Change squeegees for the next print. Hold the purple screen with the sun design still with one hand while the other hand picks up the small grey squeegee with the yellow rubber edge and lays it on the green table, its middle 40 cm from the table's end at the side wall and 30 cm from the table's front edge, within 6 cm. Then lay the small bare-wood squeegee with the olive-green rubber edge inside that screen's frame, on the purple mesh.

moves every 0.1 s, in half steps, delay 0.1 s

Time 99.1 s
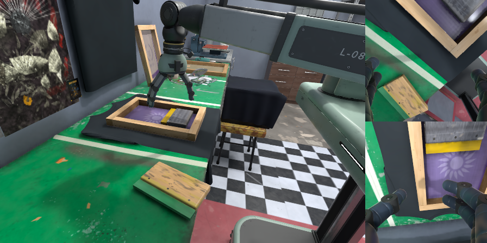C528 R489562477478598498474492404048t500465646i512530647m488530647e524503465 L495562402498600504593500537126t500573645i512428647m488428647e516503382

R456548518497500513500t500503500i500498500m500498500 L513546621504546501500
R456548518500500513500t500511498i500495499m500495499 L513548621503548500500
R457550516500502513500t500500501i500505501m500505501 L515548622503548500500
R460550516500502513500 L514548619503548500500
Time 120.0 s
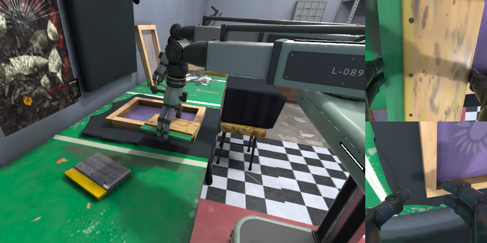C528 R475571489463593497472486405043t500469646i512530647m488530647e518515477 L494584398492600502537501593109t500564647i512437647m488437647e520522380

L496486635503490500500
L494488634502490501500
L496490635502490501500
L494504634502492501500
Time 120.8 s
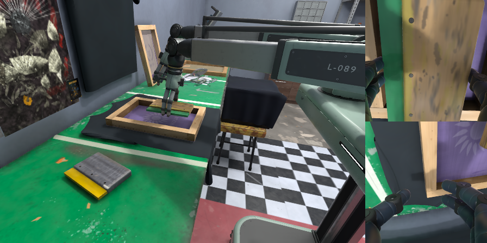C528 R475571489463593497472486405043t500469646i512530647m488530647e518515477 L492588442492600502527500596109t500564647i512437647m488437647e515524421

L501566508
L502546501
L501534498t500481502i500517502m500517502
L501518498t500494501i500506501m500506501
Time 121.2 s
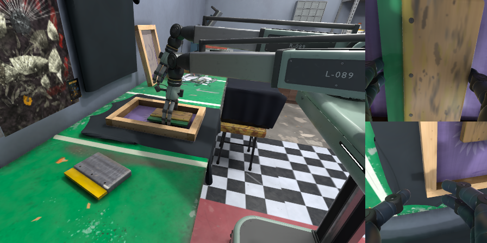C528 R475571489463593497472486405043t500469646i512530647m488530647e518515477 L492600444492600502527501596109t500564646i512437647m488437647e514536425

Lt500501500i500499500m500499500
Lt500503500i500497500m500497500
Lt500504500i500495500m500495500
Lt500504501i500492500m500492500
Lt500506500
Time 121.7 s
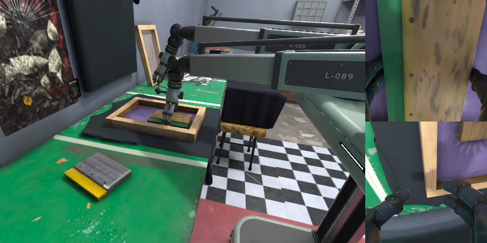C528 R475571489463593497472486405043t500469646i512530647m488530647e518515477 L492601444492600502527500596119t500569646i512433647m488433647e515537425

hold
Lt500502499
hold
hold
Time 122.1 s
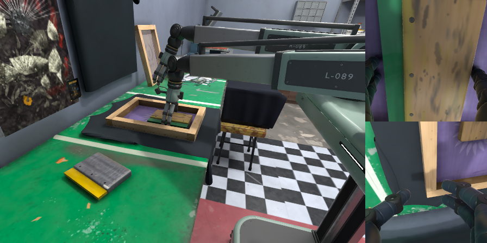C528 R475571489463593497472486405043t500469646i512530647m488530647e518515477 L492601444492600502527500596126t500573646i512427647m488427647e515537425

hold
L498478499
L500456497
L500426497
L504406495
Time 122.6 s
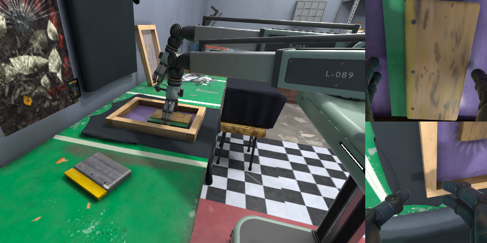C528 R475571489463593497472486405043t500469646i512530647m488530647e518515477 L492595444492600502527500596126t500573645i512427647m488427647e515532424

L513394488
L525392474
L538398461
L547406451
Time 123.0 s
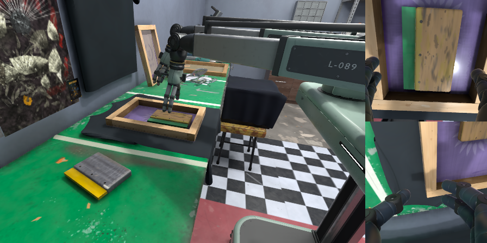C528 R475571489463593497472486405043t500469646i512530647m488530647e518515477 L495579441491600502527500596126t500573645i512427647m488427647e517520422

L551416446
L548430449
L533454465
L517478483
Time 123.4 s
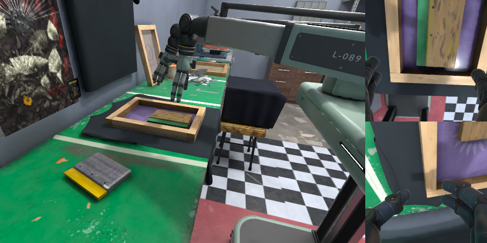C528 R475571489463593497472486405043t500469646i512530647m488530647e518515477 L504564432491600502527500596126t500573645i512427647m488427647e526506412

hold
hold
hold
hold
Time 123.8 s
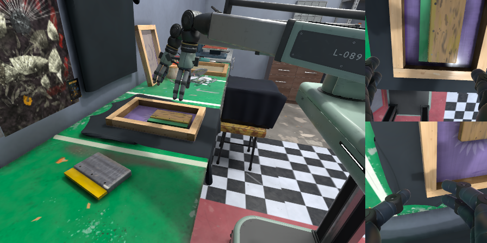C528 R475571489463593497472486405043t500469646i512530647m488530647e518515477 L505564432491600502527500596126t500573645i512427647m488427647e527505412

hold
hold
hold
hold
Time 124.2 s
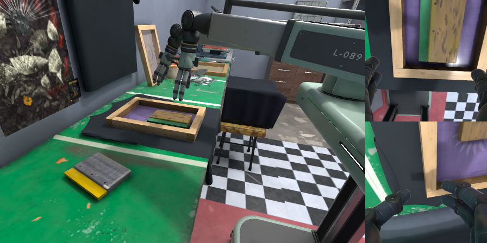C528 R475571489463593497472486405043t500469646i512530647m488530647e518515477 L505564432492600502527500596126t500573645i512427647m488427647e527505412

done
